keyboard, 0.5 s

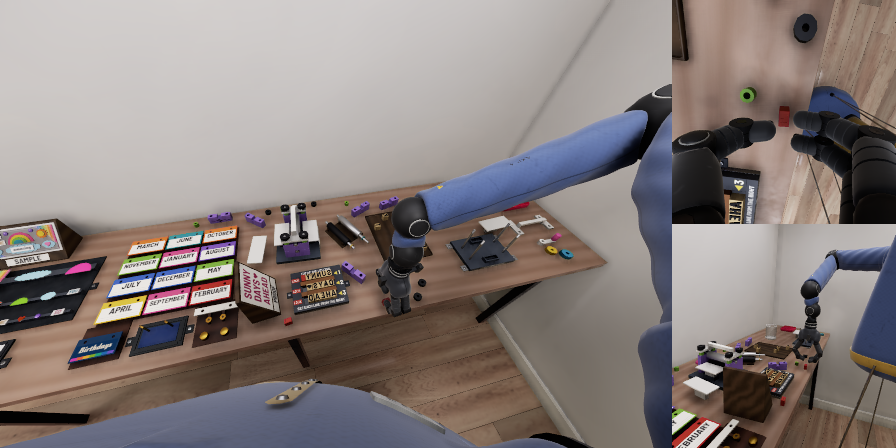R 167 708 312, 0 100 1, 31 1 -95, 18, tips 0 -21 158, 15 19 160, -15 19 160. Base. Camera 756, 0 74 67, 100 0 0

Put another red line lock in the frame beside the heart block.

> f14 s1 k1
